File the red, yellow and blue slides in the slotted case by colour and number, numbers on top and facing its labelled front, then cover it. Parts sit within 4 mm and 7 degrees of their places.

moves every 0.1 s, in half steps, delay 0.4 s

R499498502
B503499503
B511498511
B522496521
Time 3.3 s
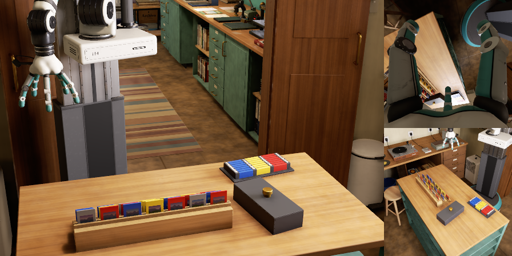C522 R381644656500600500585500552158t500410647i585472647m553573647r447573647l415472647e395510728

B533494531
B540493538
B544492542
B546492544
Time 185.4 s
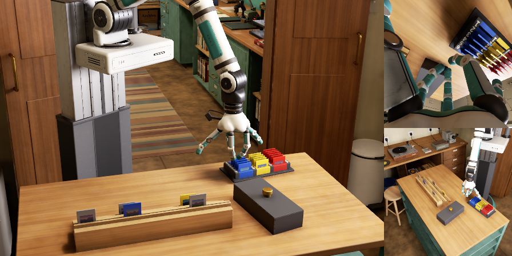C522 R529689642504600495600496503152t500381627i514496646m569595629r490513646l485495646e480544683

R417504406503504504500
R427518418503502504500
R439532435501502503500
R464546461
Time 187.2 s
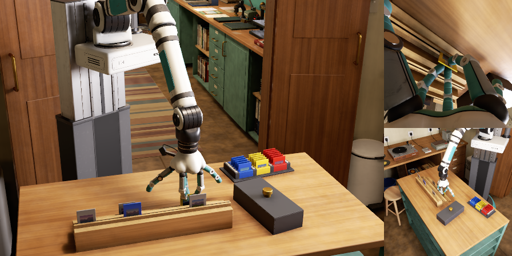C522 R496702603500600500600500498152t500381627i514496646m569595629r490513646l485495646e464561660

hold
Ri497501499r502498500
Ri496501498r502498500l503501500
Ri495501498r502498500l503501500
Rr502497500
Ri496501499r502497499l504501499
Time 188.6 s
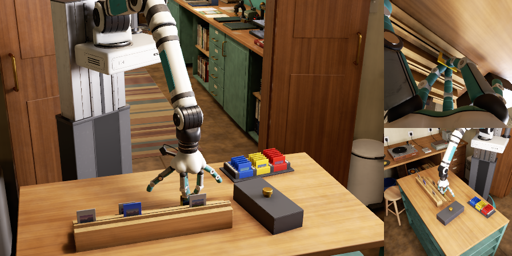C522 R496702603500600500600500498148t500381627i507498645m569595629r495509647l491496647e464561660

R503462508r501493497l505503497
R511444519
R531432545498498499500l505503497
R551432573496496498500
R564444591496496498500
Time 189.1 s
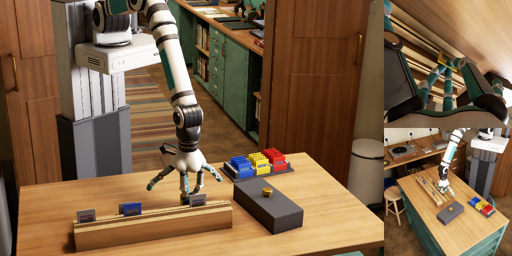C522 R496700603500600500600500498148t500381627i507497645m569595629r495508647l491496647e464559661

R571458599496496498500
R572478602496496498500
R571492599496496498500
R569498598496496498500
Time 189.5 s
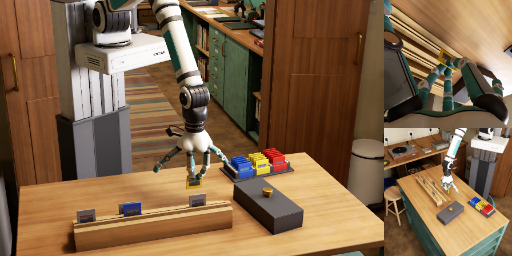C522 R505686615501600497600499499148t500381627i507497645m569595629r494508647l491496647e467543673

R568498600496494498500
R570498601496494498500
R570498601496496498500
R570498601495496497500
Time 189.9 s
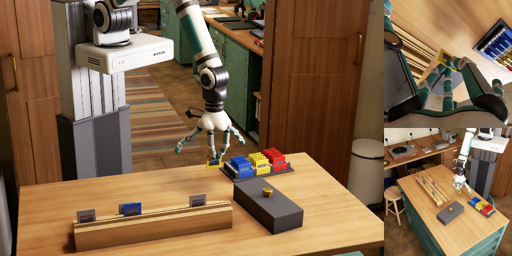C522 R519682635502600494600498502148t500381627i507497645m569595629r494508647l491496647e474538682

R569502598496496495500
R565518593497496496500
R557534583498496499500
R538544557498498499500
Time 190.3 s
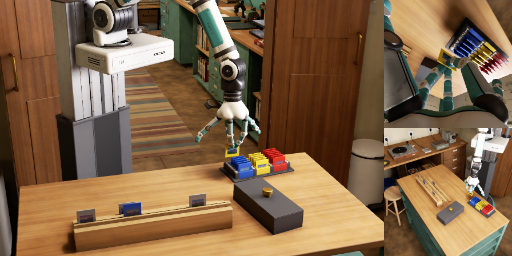C522 R535682657503600491600497506148t500381627i507497645m569595629r494508647l491496647e483536695

R520546531499498497500
R505534512
R497518501
R496506498
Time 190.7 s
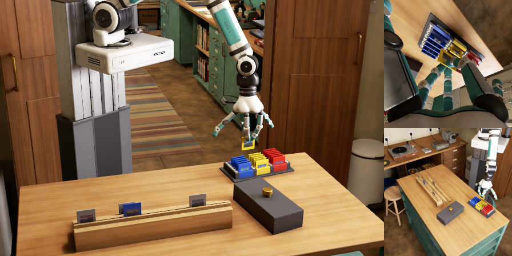C522 R551687680505599487600496509148t500381627i507497645m569595629r494508647l491496647e494542708

R498500499
hold
hold
hold
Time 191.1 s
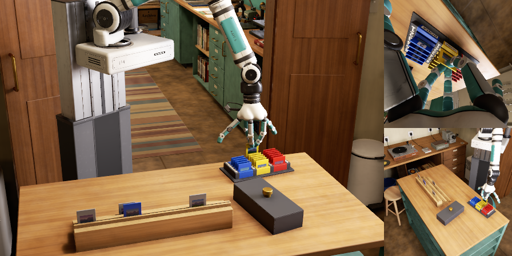C522 R552694682505599487599496510148t500381627i507497645m569595629r494508647l491496647e496546708

hold
R496496498
hold
R496498500
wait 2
R499500497500498500500
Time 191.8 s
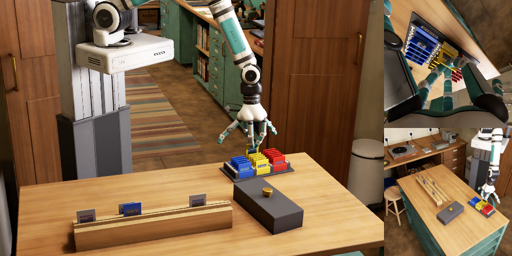C522 R552694682506599487599495510148t500381627i507497645m569595629r494508647l491496647e496546708

R502504496500496500500
R501504498500496500500
R498504499
R496508498
R496512498
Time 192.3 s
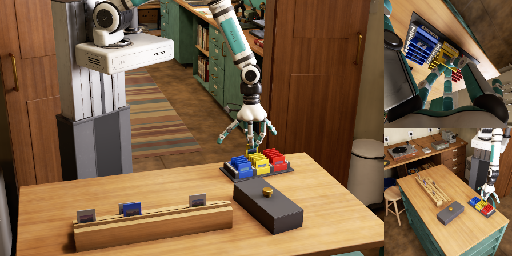C522 R552694682506599487599496510148t500381627i507497645m569595629r494508647l491496647e496546708

R497514501
R497512501
R497506501
hold
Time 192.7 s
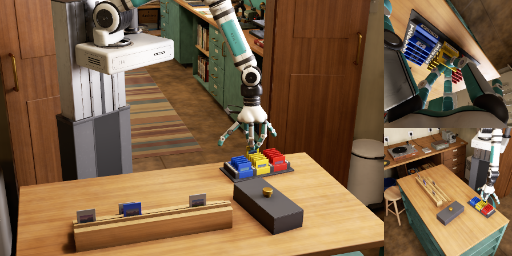C522 R553696681506599487599496512148t500381627i507497645m569595629r494508647l491496647e497548707

hold
Ri503499500r497501500l497500500
Rr498502500
Rr498502500l497500500
